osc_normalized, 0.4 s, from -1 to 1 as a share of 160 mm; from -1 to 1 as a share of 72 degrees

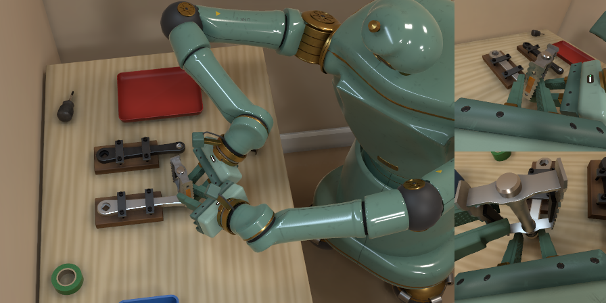R 615 -251 843, 64 -31 -70, -42 -91 1, 27. L 642 -228 898, -5 -92 -38, -100 6 0, 22. Camera 1229 377 2216, -44 -37 -81, -62 78 -2

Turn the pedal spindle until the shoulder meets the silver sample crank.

[-0.008, -0.050, -0.007, 0.003, 0.017, 0.482, 0.51, -0.133, 0.024, 0.014, -0.002, 0.000, 0.181, 0.64]
